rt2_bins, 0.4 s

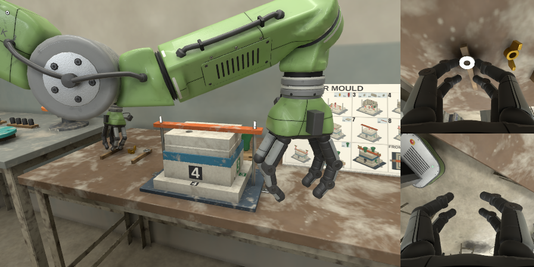R 422 -393 163, 0 0 -100, 84 -55 0, 48, tips 18 -32 147, 18 32 147, -18 31 147, -18 -31 147. L 394 426 26, -20 -5 -98, 26 -97 0, 25, tips 18 20 147, 18 -22 147, -18 -19 147, -18 20 146. Base. Camera 78 -589 371, 59 76 -29, 78 -62 -4

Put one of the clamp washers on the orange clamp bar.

0 128 128 128 128 128 128 157 128 128 128 128 128 128 128 128 128 128 128 128 129 127 134 128 128 128 236 128 126 127 128 133 126 128 133 126 128 123 126 128 128 128
